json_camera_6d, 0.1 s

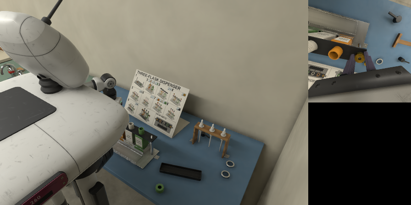R -231 79 1166, 0 83 55, -99 -9 13, 27. Base. Camera 852, -1 -83 -56
{"arm": {"position": [-0.231, 0.079, 1.166], "rotation": [-0.158, 0.544, -0.824, -0.987, -0.086, 0.132], "gripper": 0.027}, "base": [0.000, 0.000, 0.000]}

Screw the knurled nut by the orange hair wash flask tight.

{"arm": {"position": [-0.229, 0.078, 1.167], "rotation": [-0.617, 0.437, -0.655, -0.787, -0.337, 0.517], "gripper": 0.019}, "base": [0.000, 0.000, 0.000]}
